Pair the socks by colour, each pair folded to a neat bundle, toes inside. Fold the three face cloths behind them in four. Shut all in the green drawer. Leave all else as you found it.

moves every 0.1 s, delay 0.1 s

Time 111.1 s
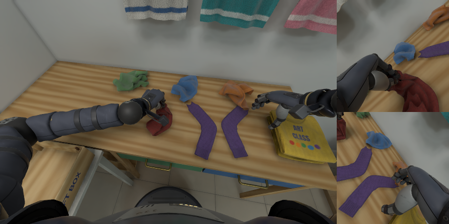C555 R585602318500600500475500597071t515503625i521590625m504590625r488591622l473593608e639549229 L493624346516593532459536416000t514457624i525449626m503447628r487453622l473451609e395588293 E500554

L492504484507507496500
L492504483507508496500
L493504484506507496500
L494506487505506496500
L494507489504505497500
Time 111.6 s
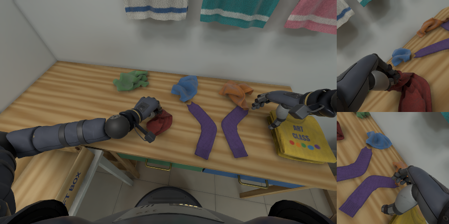C555 R585602318500600500475500597071t515503625i521590625m504590625r488591622l473593608e639549230 L489626338526588540452548427000t515457624i525449626m503447628r487453622l473451609e386590281 E500554

L494508490503504497500
L493509490503504497500e490500484
L493511491503504497500e491501484
L493511491503503498500e493503484
L494510493503502498500e495504485
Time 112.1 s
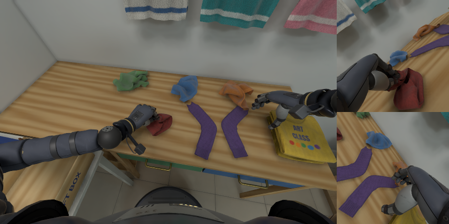C555 R585602318500600500475500597071t515503625i521590625m504590625r488591622l473593608e639549230 L486631333533584543449554433000t515457624i525449626m503447628r487453622l473451609e381591273 E500554

L495508494503502498500
L497506496502502499500
L498504497
L499502498
hold
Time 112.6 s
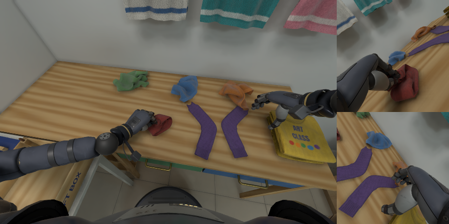C555 R585603318500600500475500597071t515503625i521590625m504590625r488591622l473593608e639549230 L484634331536582544449557436000t515457624i525449626m503447628r487453622l473451609e380592268 E500554

hold
hold
L501500499500499500500
L502500497500498500500
L503501494501497500500
L504501492501496500500
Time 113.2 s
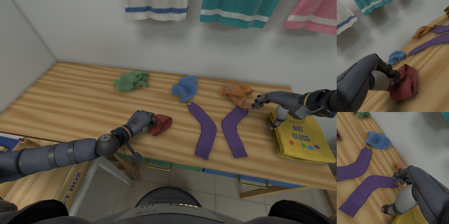C555 R585603318500600500475500597071t515503625i521590625m504590625r488591622l473593608e639549230 L485634330535582546450557435000t514457624i525449626m503447628r487453622l473451609e380594268 E500554

L504501493500496500500
L503500495500497500500
hold
L500500499
hold
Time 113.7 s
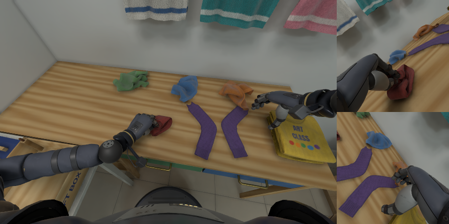C555 R585603318500600500475500597071t515503625i521590625m504590625r488591622l473593608e639549230 L486634327533582547453558433000t514457624i525449626m503447628r487453622l473451609e382596267 E500554

hold
Lt504474487i495515493m502512494r500499500l500498500
Lt502489494i496505497m501502496r500493500l499495500
L499499499t501508499i495491499m501492497r500486500l499485501
L499498498t500514501i495488500m501490500r500489500l500484500
L498498497t501517502i498487500m501491499r501493499l501489500
L498498497t500510501i499492500r500494500l501495499
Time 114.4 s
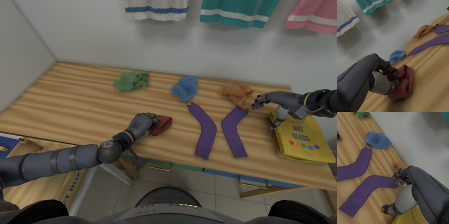C555 R585603318500600500475500597071t515503625i521590625m504590625r488591622l473593608e639549230 L486634327533582547453558433016t515468624i521438625m504437626r487440622l472435609e381596266 E500554

L497497496499500500500t500503500
L497497494l500499500
L495497491498500501500t500499500r500499500
L494498490
L494497491498500501500m501501500
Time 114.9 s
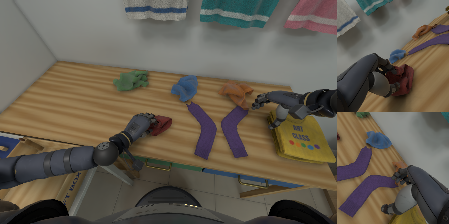C555 R585603318500600500475500597071t515503625i521590625m504590625r488591622l473593608e639549230 L483632323532583546453556432022t515471625i521434625m504434625r487435622l473433609e379594264 E500554

L494496494497500502500i500501500
L493494497495500503500
L493492499494501505500m500502500
L492488501492502506500
L490485503490503507500i500501501
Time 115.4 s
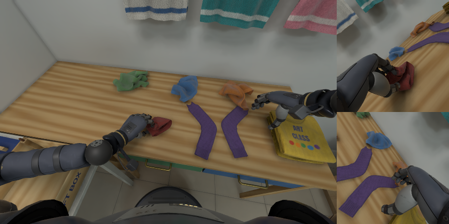C555 R585603318500600500475500597071t515503625i521590625m504590625r488591622l473593608e639549230 L480629321526589537448546428021t515471625i521435625m504435625r487435622l473433609e376587267 E500554

L490484503489504508500
L490484503489504509500
L491484503489504508500m499501500
L492486502490504507500m499500500
L494490501492503505500
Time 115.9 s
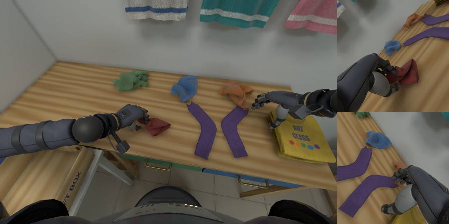C555 R585603318500600500475500597071t515503625i521590625m504590625r488591622l473593608e639549230 L474621322515597518438523425020t515471625i521436626m504436625r487435622l473433609e374573274 E500554

L496493501495502504500i500500499
L498496501
Le500495503
hold
hold
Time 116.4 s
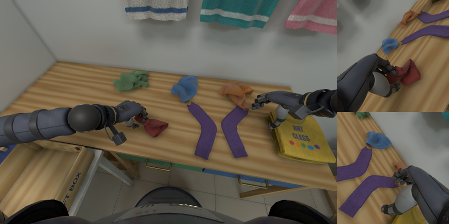C555 R585602318500600500475500597071t515503625i521590625m504590625r488591622l473593608e639549230 L473619322511598514436518425020t515471625i521436625m503436625r487435622l473433609e374569276 E500554

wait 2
R496500501501499500500t500504500i500495500m500495500r500495500l500492501 L500501500
R490501501501498500500 L501502499501500499500
R481503503501496501500t500504500i500495500m500495500r500495500l500493501 L501503499502500498500
R473503504502494501500t500504500i500495500m500495500r500495500l500495500 L502503499503500497500
R466504505503492501500t500504500i500495500m500495500r500495500l500495500 L502505499504500496500
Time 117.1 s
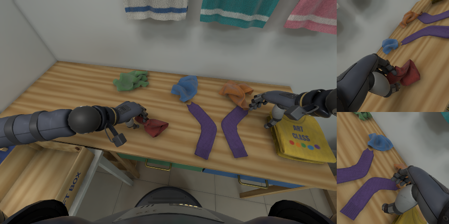C555 R580603319499600501471499596062t515507625i521584625m504585625r488585622l473584609e640550235 L473620322513598516436520426020t515471625i521436625m503436625r487435622l473433609e373570275 E500554

R461505506503491501500t500504500i500495500m500495500r500495500l500496500 L502506498505500496500
R455506507503490502500t500504500i500495500m500495500r500495500l500495500 L502507498505500495500
R452507508504489502500t500504500i500495500m500495500r500495500l500495500 L503507498506500495500
R451507508504488502500t500504500i500495500m500495500r500495500l500495500 L503508498506500495500
R451507507504489502500t500504500i500495500m500495500r500495500l500495500 L503508498506500495500
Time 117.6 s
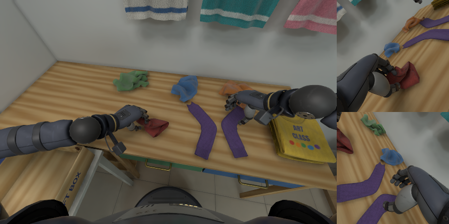C555 R557606323496600507454492589047t515514625i521576625m504576625r488577622l473575609e637558256 L475623322521595525438533428020t515471625i521436625m503436625r487435622l473433609e372575270 E500554

R452508507503490502500t500505500i500495500m500495500r500495500l500495500e484515545 L503508498506500495500
R453508507503490501500t500505500i500495500m500495500r500495500l500495500 L503508498506500495500
R457507506503491501500t500505500i500495500m500495500r500495500l500495500 L502508498505500495500
R461508505502492501500t500505500i500495500m500495500r500495500l500495500 L501507499504500496500
R465508504501493501500t500505500i500495500m500495500r500495500l500495500 L501507499504500496500
